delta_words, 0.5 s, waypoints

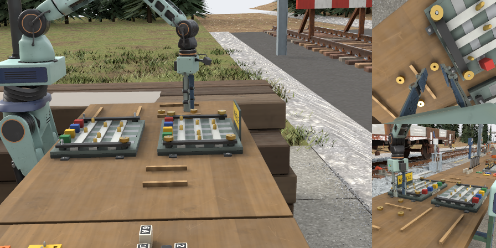R 2 376 1860, 0 100 -1, -27 -1 -96, 44. Base. Camera 439, -1 24 97, 100 2 0

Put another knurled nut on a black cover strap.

R left 1 down 37 near 2 B500500500
